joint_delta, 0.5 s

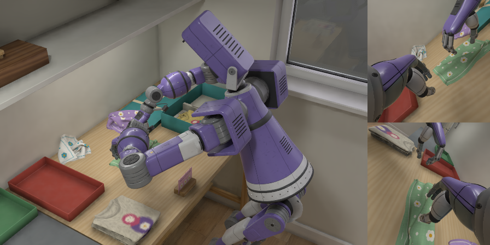R joints 103 25 -95 80 97 -42 -27, 545 27 75, 0 2 -100, 27 96 1, 55, tips 15 12 125, 21 82 125, 4 82 126, -13 82 122. L joints 91 63 -81 121 42 -62 58, 496 196 110, 0 0 -100, -98 17 0, 26, tips 15 -26 124, 21 -68 125, 4 -67 125, -13 -68 122. Torso joints 424. Base. Camera -515 1331 1281, 44 -70 -55, -85 -53 0

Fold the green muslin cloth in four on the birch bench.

R434413563327602404207501t500500500i500500500m500500500r500500500 L500500500500500500500501t500500500i500500500m499499500r500500500 B500500500
